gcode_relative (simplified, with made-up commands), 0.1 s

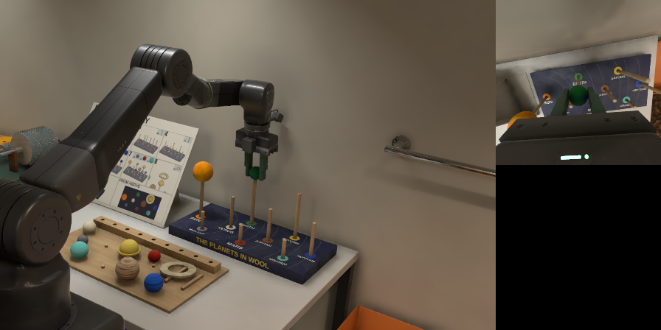R 822 -8 180, 8 -1 -100, -10 -99 0, 35. Base. Camera -483 -713 731, 82 46 -34, 51 -86 7

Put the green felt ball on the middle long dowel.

G91 G1 X0.1 Y-0.3 Z-5.8 A0.0 B0.0 C0.0 S34.0
